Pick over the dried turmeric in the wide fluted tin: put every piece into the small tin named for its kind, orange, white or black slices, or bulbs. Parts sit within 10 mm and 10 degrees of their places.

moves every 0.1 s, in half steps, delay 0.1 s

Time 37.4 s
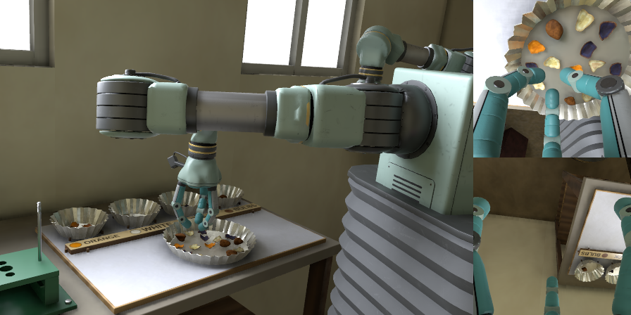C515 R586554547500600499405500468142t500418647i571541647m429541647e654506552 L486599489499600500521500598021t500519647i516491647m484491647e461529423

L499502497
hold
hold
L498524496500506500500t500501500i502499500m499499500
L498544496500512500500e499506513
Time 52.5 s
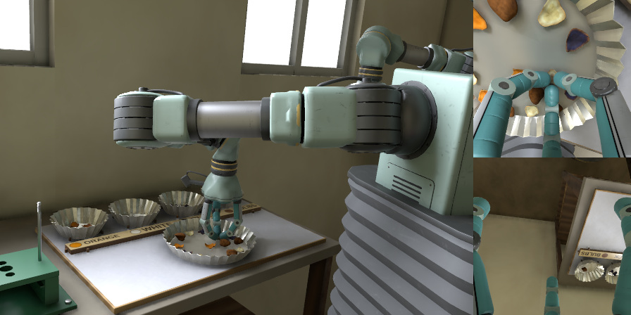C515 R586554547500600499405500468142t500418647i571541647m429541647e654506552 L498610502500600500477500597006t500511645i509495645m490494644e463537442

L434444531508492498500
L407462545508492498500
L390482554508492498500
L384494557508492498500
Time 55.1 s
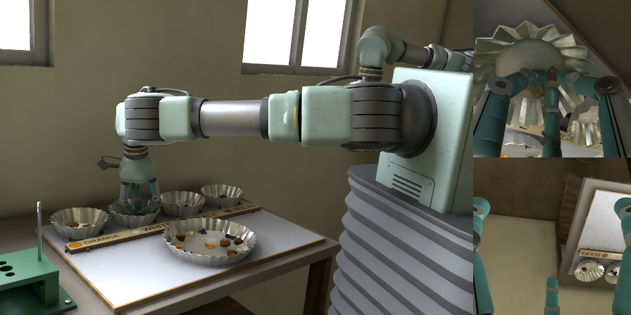C515 R586554547500600499405500468142t500418647i571541647m429541647e654506552 L447609528505599516462487591016t500516646i514492646m487492646e465538452

L573446454494502503500
L601466438494504503500
L617486427492504502500
L623496423492504502500
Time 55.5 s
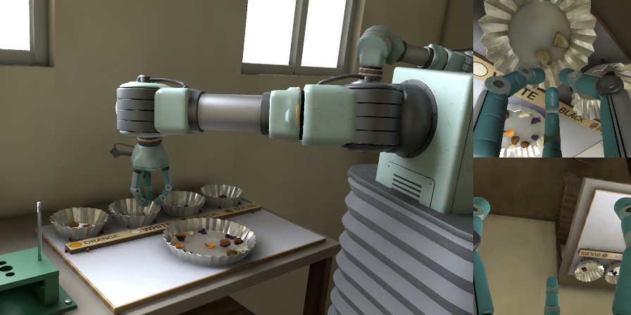C515 R586554547500600499405500468142t500418647i571541647m429541647e654506552 L457600522504599513463489592019t500518646i515491646m485491647e463533444

L625500424492504502500
L625502424491504499500
L623502423491504499500
L619502426491504499500
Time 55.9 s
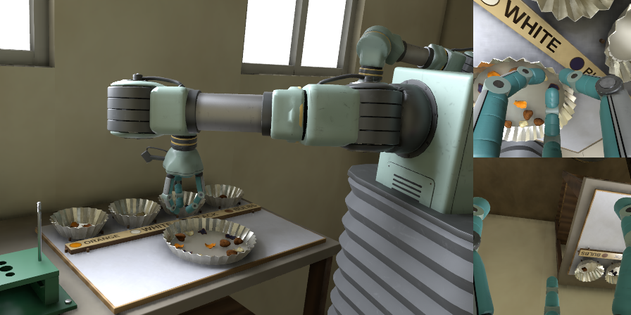C515 R586554547500600499405500468142t500418647i571541647m429541647e654506552 L478599510502600509465492593019t500518646i515491646m485491647e461532436

L608502433492504502500
L593502443492504502500
L569502457492502502500
L546502469492502502500
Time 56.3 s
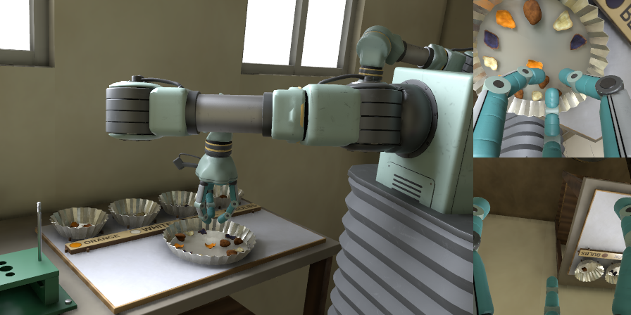C515 R586554547500600499405500468142t500418647i571541647m429541647e654506552 L497599499501600504467497594019t500518646i515491646m485491647e461533435

L523502484
hold
L502502497
hold
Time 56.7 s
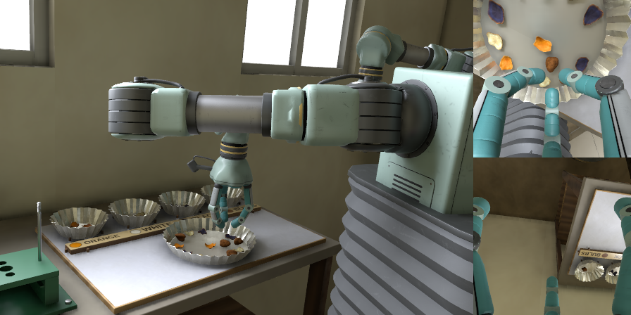C515 R586554547500600499405500468142t500418647i571541647m429541647e654506552 L503599495500600500468500595019t500518646i515491646m485491647e462533437

hold
L499524497t500506500i505497500m495497500
L499544497
L499562497e504520514
L499566497
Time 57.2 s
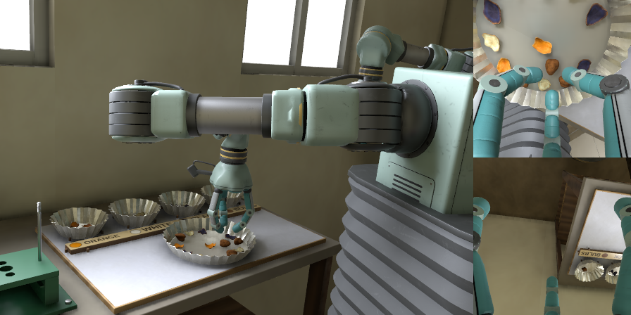C515 R586554547500600499405500468142t500418647i571541647m429541647e654506552 L503603495500600500468500595028t500523646i519489646m481489647e462534438

L499554497
L499538497
L498520499
hold
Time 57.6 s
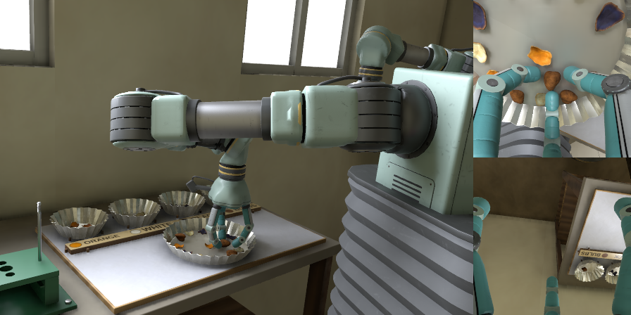C515 R586554547500600499405500468142t500418647i571541647m429541647e654506552 L503611495500600500468500595031t500524646i520488646m480488647e462538439

hold
Lt500496500i497502500m503502500
Lt500495500i496502500m504503500
Li496502500
Lt500495500i496502500m504502500
